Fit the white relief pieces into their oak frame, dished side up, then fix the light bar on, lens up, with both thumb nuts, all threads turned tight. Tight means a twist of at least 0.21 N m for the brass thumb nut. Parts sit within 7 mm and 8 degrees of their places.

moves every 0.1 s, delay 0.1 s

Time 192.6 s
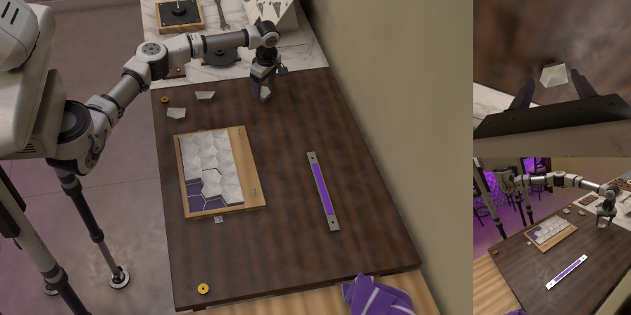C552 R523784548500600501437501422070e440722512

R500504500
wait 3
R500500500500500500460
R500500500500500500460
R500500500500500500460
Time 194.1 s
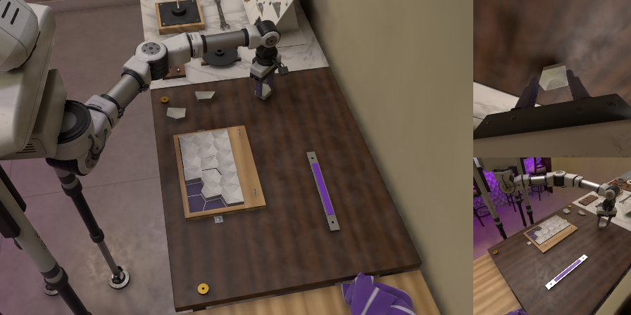C552 R523779548500600501437501422053e439719513

R484474472500506500500
R478483459499508501500
R473491450499510501500
R471498444499511500500
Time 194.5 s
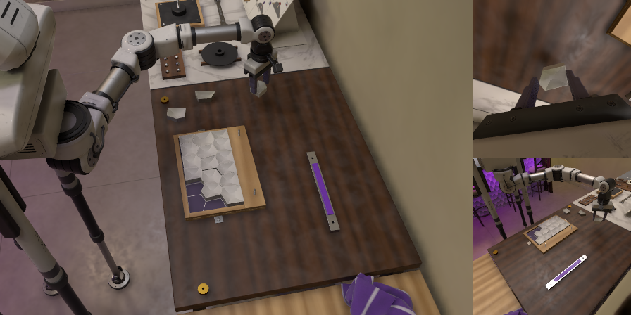C552 R516770535500600502430501428053e426714517

R470500443499511500500
R470500443499511501500e473500505
R470500443499512501500e475501504
R469500443499512501500e478500503
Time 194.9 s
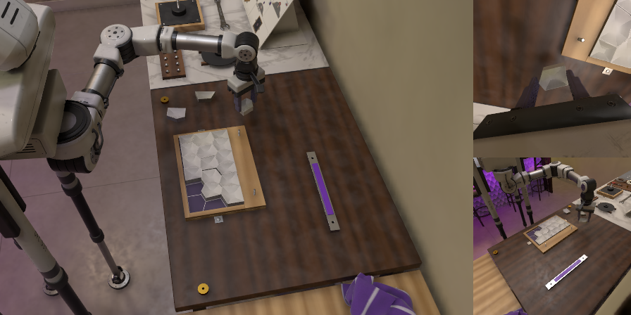C552 R504770512501600502420502440053e413713520

R469500443499511501500e483499502
R470500443500511501500
R470500442500512500500
R470500443499512500500
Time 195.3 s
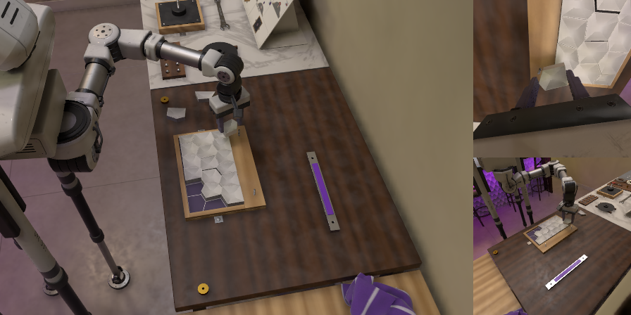C552 R492770489501600502411502454053e407712521

R470500443499511501500
R470501443499511501500
R471504443499512500500
R473508448499511500500
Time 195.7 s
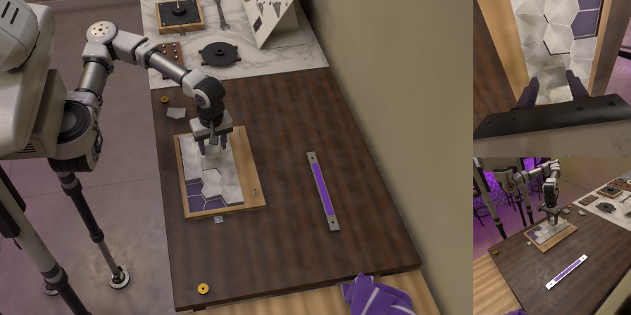C552 R480771466501600502405501469053e409711520

R476511455500509501500
R483513467500506501500
R490511480499504500500
R495508491
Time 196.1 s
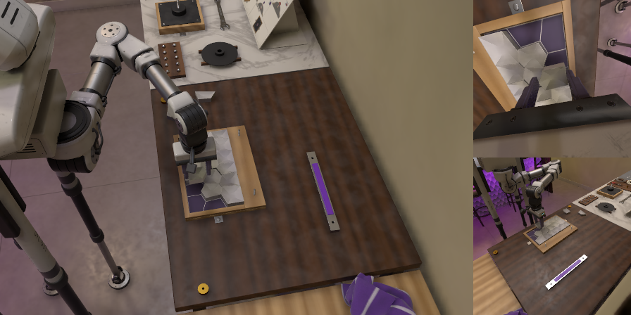C552 R472775449501600502402501480053e416712519

R498505497
hold
hold
hold
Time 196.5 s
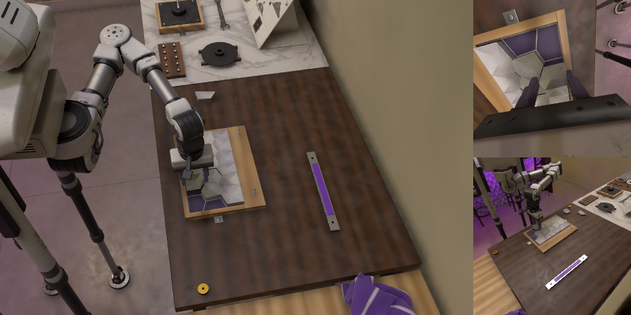C552 R471777448501600501402501481053e416713519

R500501499
R500503497500499500500
R500505497
R500507499
R500508500
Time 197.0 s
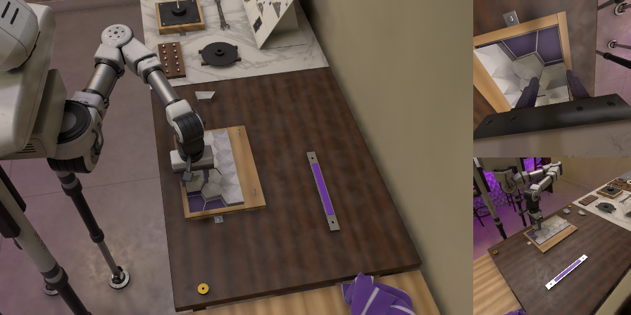C552 R471779447501600501402501480053e418713519

R500507500
R500506501
R500504503
R500502503e498506500
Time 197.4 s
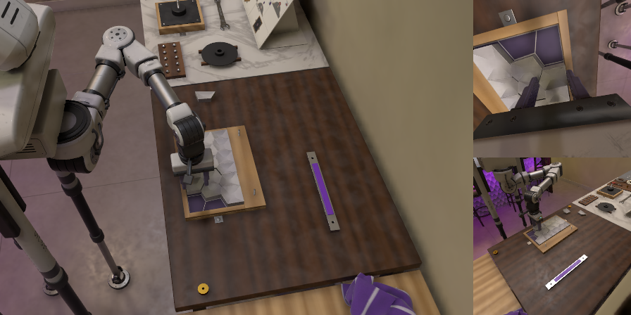C552 R471781447501600501402501480053e417715520

Re499504500
hold
hold
R500500500500500500527
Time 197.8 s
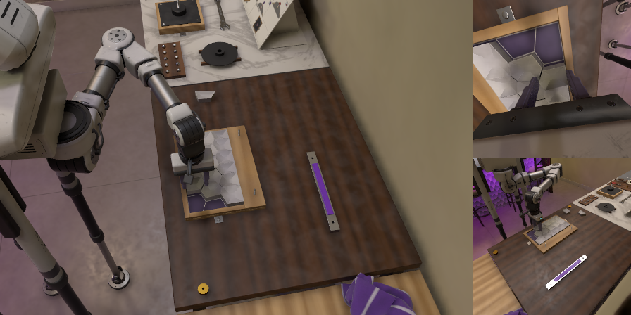C552 R471782448501600501402501480053e417716520

hold
hold
hold
hold
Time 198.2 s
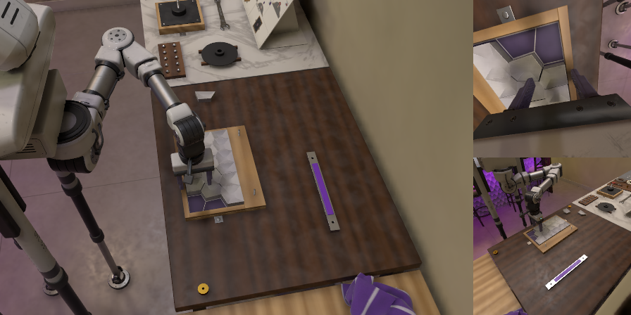C552 R471782448501600501402501480080e417716520

hold
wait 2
R500494500
R500488500
R500483505500497500500
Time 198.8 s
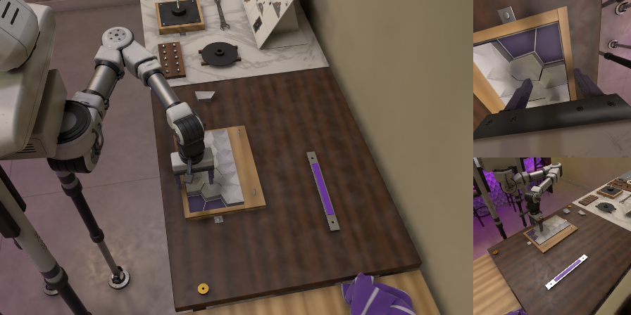C552 R471779448501600501402501480080e417714520

R500482512500491500500
R501486525500481500500
R501492539500471500500
R501497551500462500500
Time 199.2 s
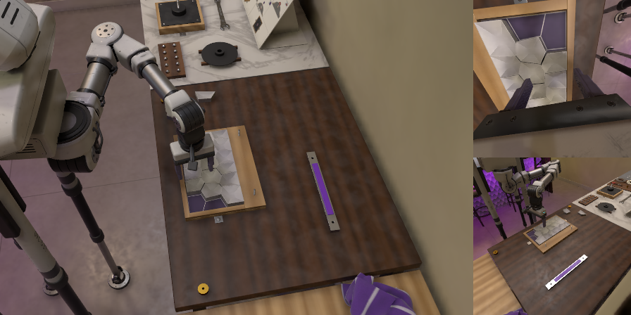C552 R471774458501600501410501457080e406711520

R501499558500456500500
R501500560500454500500
R501501561500454500500
R501501561500454500500e472501496
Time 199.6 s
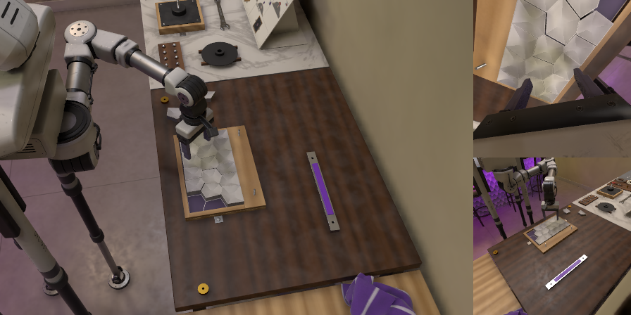C552 R471773482500600501454501411080e389710520

R501500561500454500500e478501496
R501500561500454500500e482501497
R501500562500454500500
R501500562500454500500
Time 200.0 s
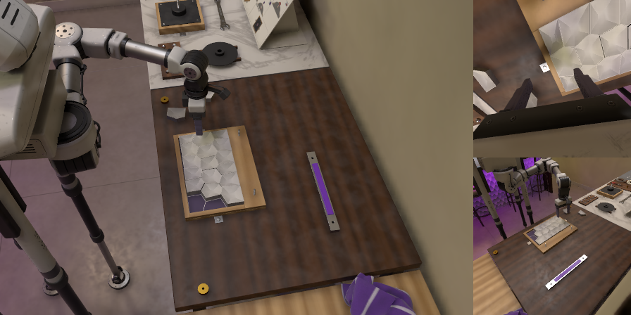C552 R471773507500600500519500402080e382711518

R501501561501454500500
R501502561501455500500
R501504559501456500500
R501507552500461500500
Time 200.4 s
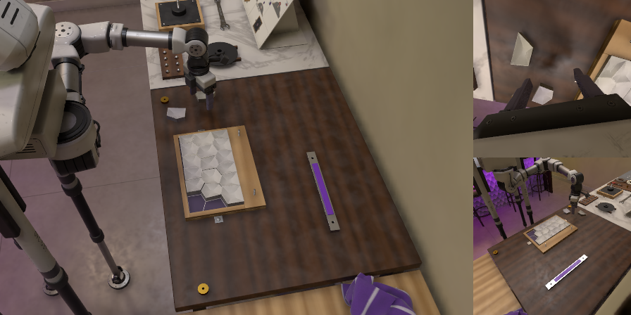C552 R471774532500600500574500433080e382710518

R502509542501469500500
R502510527501480500500
R501508514501490500500
R500505504501496500500
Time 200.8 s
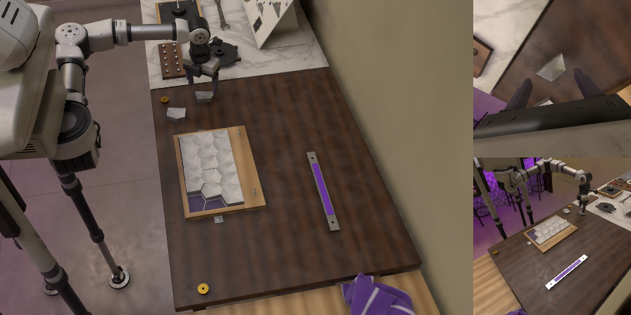C552 R471778545500600501592500461080e385712519

R501502501
R501501499
hold
hold
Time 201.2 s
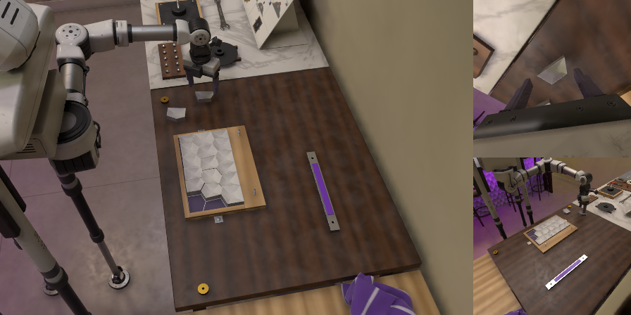C552 R471778545500600501592500462080e385712519

R500500500
R500501500
R499504500
R499508500500499500500
R499511500
R500513500
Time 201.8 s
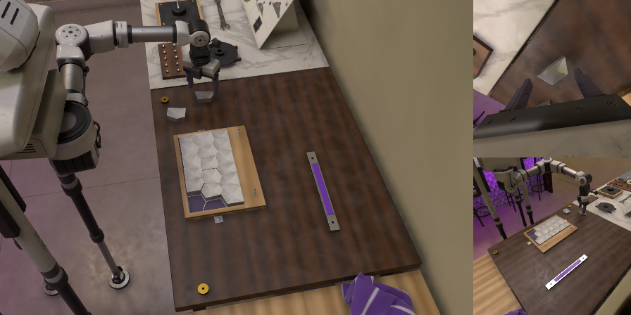C552 R471781545500600501593500462080e385713519

R500512500
R500509500
R500505500
hold
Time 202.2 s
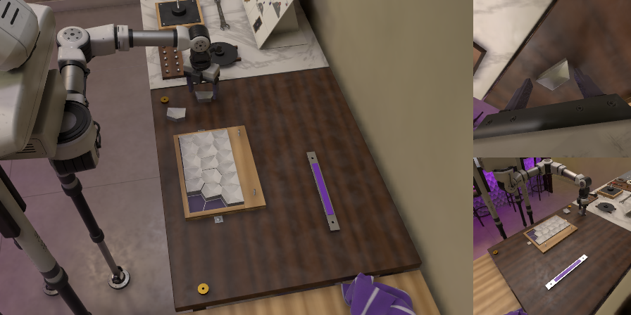C552 R471785545500600501593501462080e385715520

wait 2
R500500500500500500460
R500500500500500500460
R500500500500500500460
R500500500500500500460
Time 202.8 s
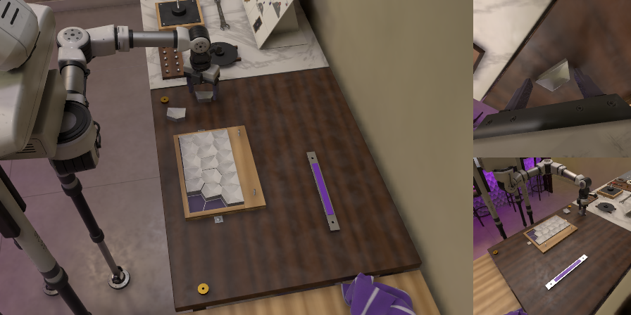C552 R471785545500600502593500462069e385715520

R500500500500500500460
R500500500500500500490
R500496500500500500490
R500490500500500500490
